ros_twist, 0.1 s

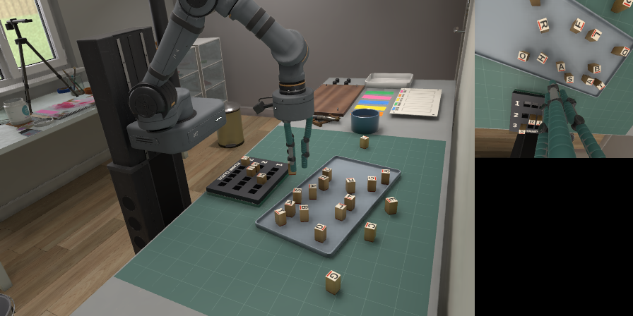R 473 -16 95, 1 0 -100, 81 -59 1, 24. Base. Camera 791 -808 546, -48 76 -44, 87 48 -11

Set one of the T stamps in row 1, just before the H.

twist: {linear: {x: -0.172, y: 0.042, z: 0.001}, angular: {x: 0.01, y: 0.00, z: 1.86}}
gripper: {position: 0.014}
cmd_vel: {linear: {x: 0.000, y: 0.000}, angular: {z: 0.00}}
